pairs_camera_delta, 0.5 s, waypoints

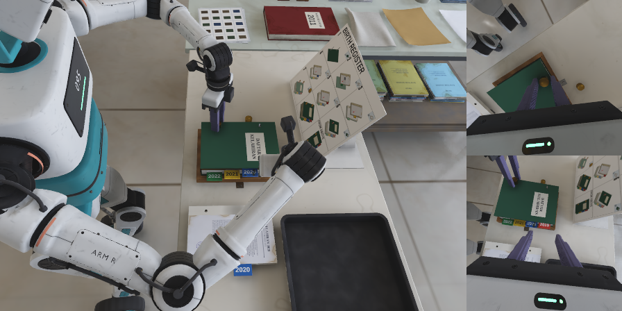R 113 36 835, -6 9 99, 100 -1 6, 60. L -51 -105 1037, -4 58 82, 35 -76 55, 33. Base. Camera 1656, 5 -58 -81

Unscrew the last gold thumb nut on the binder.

R: position x=+0 y=+0 z=+0 | L: rotation rx=-0.8 ry=+9.4 rz=+13.3 grip=-13 | base forward=+0 left=+0 turn_left=+0.0
